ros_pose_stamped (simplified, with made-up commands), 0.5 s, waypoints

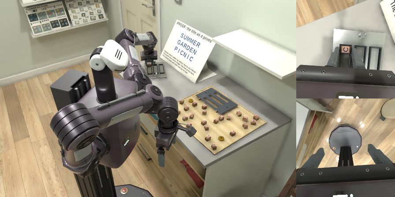R 306 -29 229, 0 0 -100, 0 -100 0, 110. L -145 831 40, -18 36 -92, 90 44 0, 30. Base. Camera 531 -653 1004, -34 71 -62, 92 39 -4
right_pose: {position: {x: 0.3055, y: -0.0291, z: 0.2294}, orientation: {x: 1.000, y: 0.000, z: -0.001, w: 0.001}}
right_gripper: {position: 0.1100}
left_pose: {position: {x: -0.1449, y: 0.8312, z: 0.0397}, orientation: {x: -0.517, y: -0.831, z: -0.110, w: 0.174}}
left_gripper: {position: 0.0299}
base: {forward: 0.0000, left: 0.0000, turn_left: 0.000}

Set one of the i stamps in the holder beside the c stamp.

right_pose: {position: {x: 0.3059, y: -0.0296, z: 0.2293}, orientation: {x: 1.000, y: 0.000, z: -0.001, w: 0.000}}
left_pose: {position: {x: -0.1209, y: 0.8193, z: 0.0707}, orientation: {x: -0.517, y: -0.829, z: -0.111, w: 0.179}}
base: {forward: -0.0002, left: -0.0001, turn_left: 0.000}
